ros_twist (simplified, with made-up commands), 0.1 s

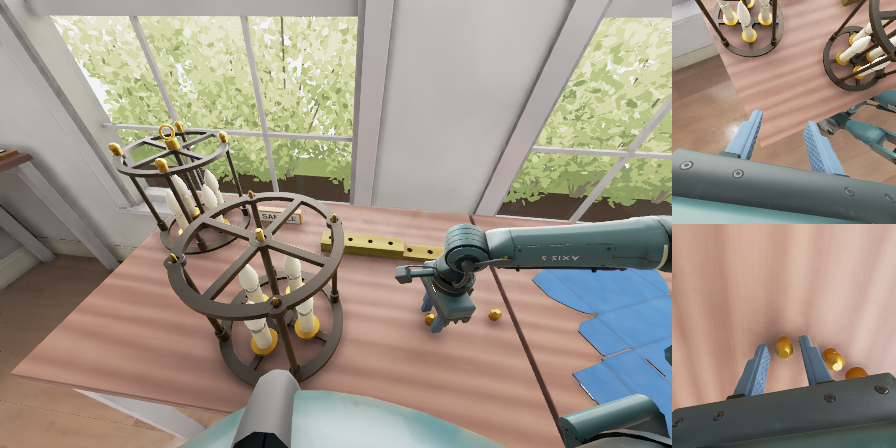R 332 -272 22, -1 1 -100, 100 -7 -1, 37. L 452 433 354, 25 -35 -90, -82 -57 0, 51. Base. Camera 112 -17 517, 74 -16 -66, -21 -98 0

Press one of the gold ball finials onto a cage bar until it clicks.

right_twist: {linear: {x: 0.000, y: 0.000, z: 0.000}, angular: {x: 0.00, y: 0.00, z: 0.00}}
right_gripper: {position: 0.037}
left_twist: {linear: {x: 0.000, y: 0.000, z: 0.000}, angular: {x: 0.00, y: 0.00, z: 0.00}}
left_gripper: {position: 0.051}
cmd_vel: {linear: {x: 0.000, y: 0.000}, angular: {z: 0.00}}
